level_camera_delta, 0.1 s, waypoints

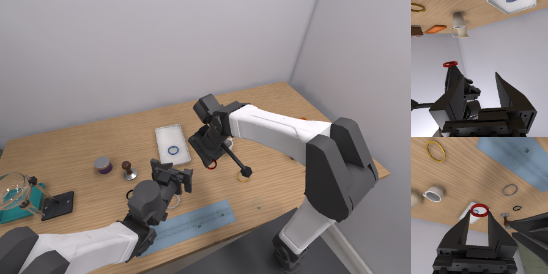R 18 557 410, -29 91 30, -73 -1 -68, 39. L -78 548 376, 32 5 95, -95 -3 32, 68. Camera 747, 0 73 69, 100 0 0

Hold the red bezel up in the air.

R486469489499486500498 L500500500500500500500
